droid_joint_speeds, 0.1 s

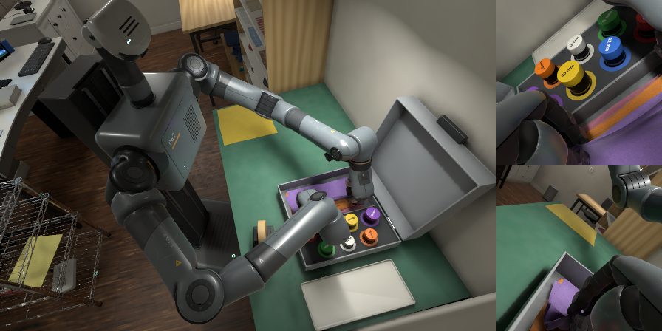R joints 57 55 -65 97 124 -64 -77, 486 -60 809, -9 20 -97, -39 89 22, 0, tips 17 44 121, 24 57 124, 6 54 123, -14 43 57. L joints 53 18 -40 72 56 -78 -20, 638 8 809, -9 20 -97, -41 89 22, 0, tips 17 -43 121, 24 -56 125, 6 -53 123, -14 -43 56. Torso joints 591. Base. Camera 476 -449 1599, -22 55 -80, 97 19 -13

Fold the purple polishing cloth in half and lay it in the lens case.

[0.01, -0.01, 0.01, -0.02, 0.01, -0.02, 0.00, 1.00, -0.020, -0.110, 0.070, 0.000, 0.070, 0.030, 0.000, 0.067, 0.033, -0.002, -0.015, 0.044, 0.01, -0.01, 0.00, 0.01, 0.00, -0.01, 0.02, 1.00, -0.010, 0.120, 0.070, 0.000, -0.070, 0.030, 0.000, -0.060, 0.040, 0.000, 0.020, 0.030, 0.000, 0.000, 0.000, 0.00]
